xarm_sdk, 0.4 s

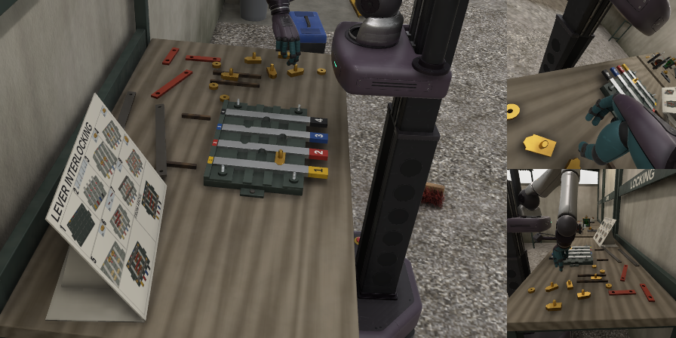R 249 -295 88, 0 -1 -100, -37 93 -1, 36, tips 15 21 125, 24 72 125, 6 72 125, -10 40 66, -21 40 59. Base. Camera 379 1451 951, -2 -80 -60, -100 -1 5
arm.set_servo_cartesian([249.4, -295.5, 88.2, -179.7, -0.1, -158.2])
arm.set_gripper_position(320)
arm.move_thumb(15.1, 20.9, 124.8)
arm.move_index(23.8, 72.1, 125.4)
arm.move_middle(6.1, 72.0, 125.4)
arm.move_ring(-9.9, 40.2, 65.8)
arm.move_little(-21.1, 39.6, 59.0)
base.move(0.0, 0.0, 0.0)

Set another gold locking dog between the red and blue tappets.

arm.set_servo_cartesian([254.8, -300.3, 86.6, -180.1, -0.2, -158.2])
arm.move_thumb(15.2, 21.0, 124.8)
arm.move_index(23.9, 72.0, 125.4)
arm.move_middle(6.1, 71.9, 125.5)
arm.move_ring(-9.9, 40.1, 65.7)
arm.move_little(-20.8, 39.6, 59.1)
base.move(-26.8, -64.0, 0.3)
